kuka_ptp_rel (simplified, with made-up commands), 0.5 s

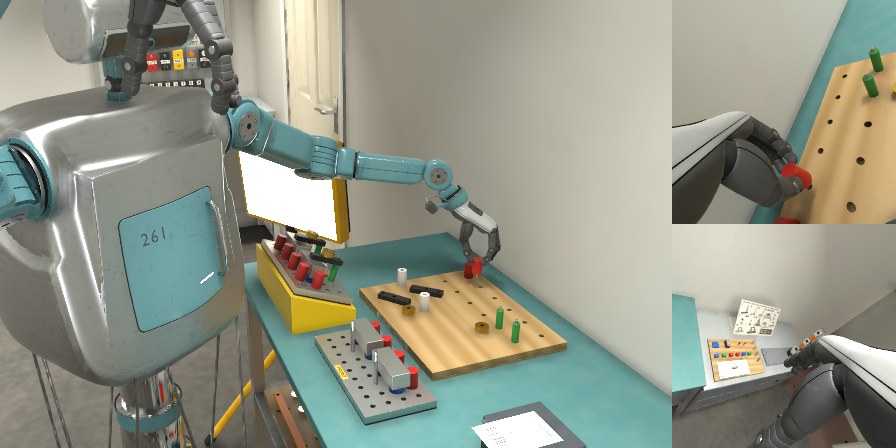R joints 126 40 -61 77 81 -115 34, 453 -280 661, 0 0 -100, 100 0 0, 96, tips 15 -12 123, 21 106 124, 4 106 125. L joints -4 61 15 64 71 -48 -16, 376 688 101, 0 0 -100, -95 -31 0, 14, tips 15 -33 124, 25 -62 125, 6 -62 125. Torso joints 442. Base. Camera 896 -704 767, -51 78 -37, 84 54 -2

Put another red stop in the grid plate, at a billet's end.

R: PTP_REL {A1 -0.09, A2 -0.01, A3 -0.01, A4 0.05, A5 -0.02, A6 0.05, A7 0.04}
L: PTP_REL {A1 -22.74, A2 -10.73, A3 15.75, A4 39.42, A5 -30.94, A6 -12.65, A7 44.38}
L: GRIP(0.4)
L: SET_thumb({thumb_x 0.4, thumb_y -5.1, thumb_z -3.0})
L: SET_index({index_x -1.1, index_y 2.4, index_z -0.6})
L: SET_middle({middle_x -0.3, middle_y 3.3, middle_z -2.3})
